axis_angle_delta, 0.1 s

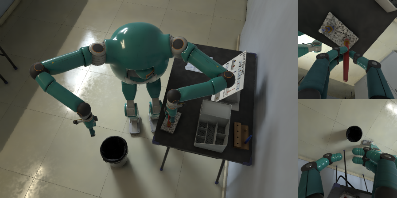R 424 -303 845, 0 0 -100, -99 -13 0, 21, tips 0 -20 129, 12 19 130, -12 18 130. L 410 145 866, 0 -4 -100, 99 14 0, 4, tips 0 12 145, 12 -8 146, -12 -11 147. Base. Camera 1070 -5 2178, -52 3 -85, 9 100 -2

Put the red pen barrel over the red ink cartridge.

right position: 0.0 0.0 0.0; thumb: 0.0 0.0 0.0; index: 0.0 0.0 0.0; middle: 0.0 0.0 0.0
left position: 0.0 -0.1 -0.2; rotation: 0.00 0.00 -1.00 29.5; gripper: 0.0; thumb: 0.0 -0.6 -0.2; index: 0.0 0.2 -0.1; middle: 0.0 0.7 -0.3
